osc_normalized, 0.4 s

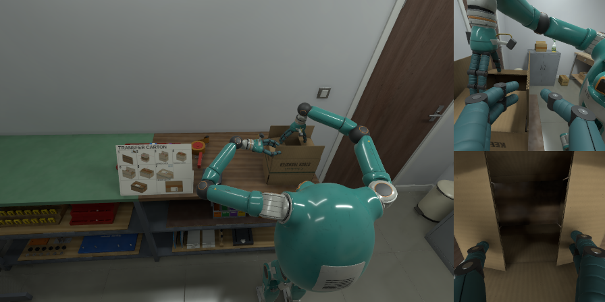R 533 -35 255, 10 0 -100, 5 100 1, 126, tips 0 -76 145, 12 74 147, -12 74 147. L 407 108 304, -4 -98 -21, -100 5 -3, 35, tips 0 27 146, 12 -25 146, -12 -26 147. Base. Camera -536 518 1135, 75 -11 -66, -11 -99 4

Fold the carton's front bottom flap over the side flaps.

[0.000, -0.002, -0.126, 0.000, 0.000, 0.000, -1.00, 0.000, 0.000, 0.000, 0.000, 0.000, 0.000, 0.000, 0.000, 0.000, -0.008, -0.099, -0.012, 0.000, 0.000, 0.000, 0.45, 0.000, 0.000, 0.000, 0.000, 0.000, 0.000, 0.000, 0.000, 0.000, 0.000, 0.000, 0.000]
